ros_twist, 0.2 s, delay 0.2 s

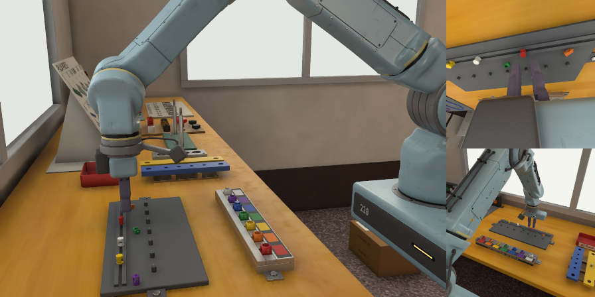R 641 -29 50, 0 0 -100, 4 -100 0, 15. Base. Camera 626 693 321, -20 -95 -24, -98 21 -1

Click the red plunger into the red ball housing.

twist: {linear: {x: 0.000, y: 0.000, z: 0.000}, angular: {x: 0.00, y: 0.00, z: 0.00}}
gripper: {position: 0.014}
cmd_vel: {linear: {x: 0.000, y: 0.000}, angular: {z: 0.00}}
